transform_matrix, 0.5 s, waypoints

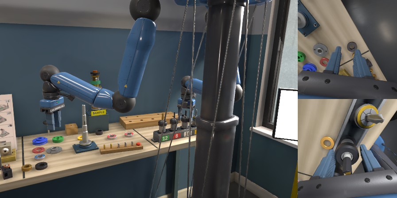R 268 -243 103, 0 0 -100, -90 -43 0, 57. L 351 490 190, 0 -1 -100, -59 81 0, 30. Base. Camera -647 768 548, 76 -60 -24, -62 -79 2
right matrix: 0.430 -0.903 0.000 0.268 -0.903 -0.430 0.002 -0.243 -0.001 -0.001 -1.000 0.103; gripper: 0.057
left matrix: -0.807 -0.591 -0.001 0.351 -0.591 0.807 -0.005 0.490 0.004 -0.004 -1.000 0.190; gripper: 0.030
base: 0.000 0.000 0.000

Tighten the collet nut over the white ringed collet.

right matrix: 0.898 -0.440 -0.002 0.269 -0.440 -0.898 0.001 -0.243 -0.002 0.000 -1.000 0.103; gripper: 0.010
left matrix: -0.807 -0.591 -0.001 0.352 -0.591 0.807 -0.005 0.490 0.004 -0.004 -1.000 0.190
